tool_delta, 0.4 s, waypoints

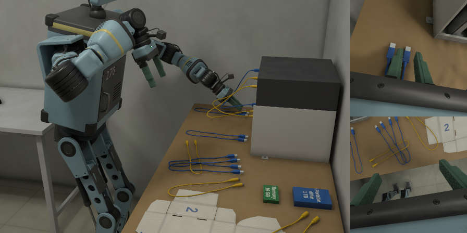R -67 416 1330, 38 92 -9, -24 0 -97, 110. L 305 734 1857, 74 63 -24, -30 -1 -95, 22. Base. Camera 1632, -1 39 92, 100 2 0

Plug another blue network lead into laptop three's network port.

R500500500 L482501527500500500500 B500500500
